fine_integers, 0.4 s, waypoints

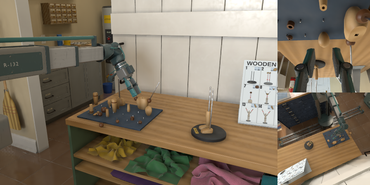R 769 -184 117, 2 -52 -85, 100 3 1, 31. Base. Camera -228 -732 474, 84 45 -30, 47 -88 -2
76909,-18365,11717,18801,19294,-5268,3087,0,0,0

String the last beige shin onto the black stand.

77973,-7041,11884,17292,20385,-4866,3129,0,0,0
